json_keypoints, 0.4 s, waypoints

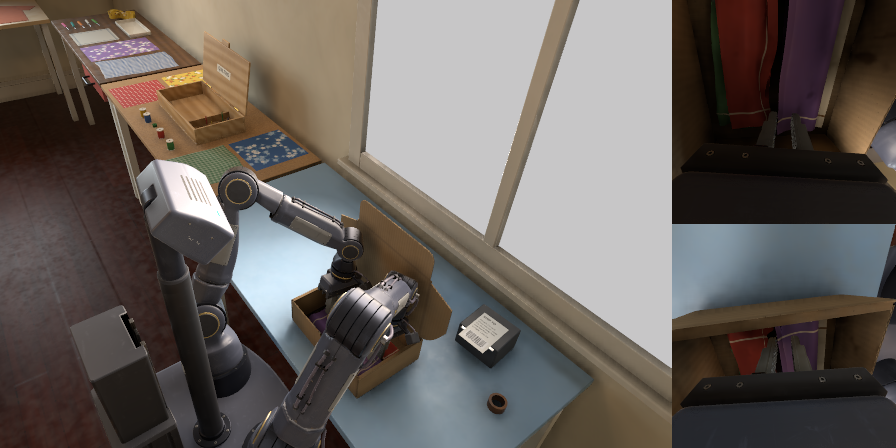R 386 -105 37, -20 0 -98, -98 0 20, 20. L 387 82 37, -21 0 -98, -98 0 21, 20. Base. Camera -166 -624 1070, 48 61 -63, 81 -59 3
{"right": {"points": [410.4, -104.9, 154.1, 405.5, -104.6, 32.6, 366.4, -104.4, 40.7]}, "left": {"points": [411.6, 82.3, 154.0, 367.4, 82.1, 40.7, 406.4, 81.9, 32.5]}, "base": [0.0, 0.0, 0.000]}

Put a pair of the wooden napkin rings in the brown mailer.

{"right": {"points": [403.3, -104.6, 182.9, 405.9, -105.0, 61.3, 366.4, -105.4, 67.0]}, "left": {"points": [405.4, 84.1, 182.9, 368.4, 83.4, 67.0, 407.9, 83.2, 61.3]}, "base": [0.0, -0.1, 0.000]}
